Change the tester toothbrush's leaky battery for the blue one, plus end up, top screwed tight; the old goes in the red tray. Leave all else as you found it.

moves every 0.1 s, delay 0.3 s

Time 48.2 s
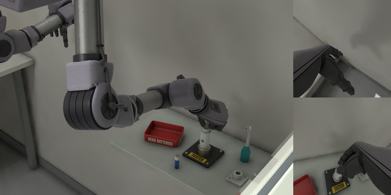C531 R549671497493591540599500517007t515533624i521555625m505555626r489540563l473538557e472607418 L417655623502600504539503408096t515512623i526395624m505394625r484394622l460398603e385621528

R471493522500487501500r500501497l500501498
R462517529500482500500
R457530534501479500500r500501498l500501498
R457533535501479501500
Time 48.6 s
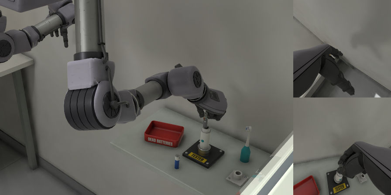C531 R546662500491591539598500522006t514534624i521555625m505555626r489540559l473538554e473604414 L417655622502600504539503408096t515512623i526395624m505394625r484394622l460398603e385621528

R462530531500481501500
R468525526500484500500t505525490r500501499l500501499
R477518518500488500500
R484512512500492500500
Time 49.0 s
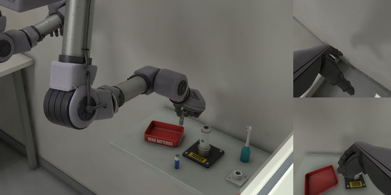C531 R531670511482591536590500544006t514534624i521555625m505555626r488541557l473539552e459612429 L417654623501600504539503408096t515512623i526395624m505394625r484394622l460398603e385621528

R493505506
hold
hold
hold
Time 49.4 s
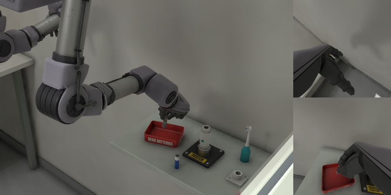C531 R518680521475592531578500563006t516535624i521556625m505555626r488542556l472540551e453615439 L417654623502600504539503408096t515512623i526395624m505394625r484394622l460398603e385621528

hold
R497511500500500496500
R495521500500500492500t501524490i499487495r500501499
R493522500500500491500
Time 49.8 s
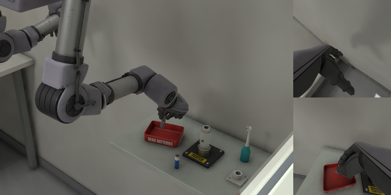C531 R518680522474592531577500563005t517535624i521556625m505554626r488542556l472540551e452615439 L417655623502600504539503408096t515512623i526395624m505394625r484394622l460398603e385621528

R496517500500500492500
R498511500499500495500
R499506500499500497500
hold
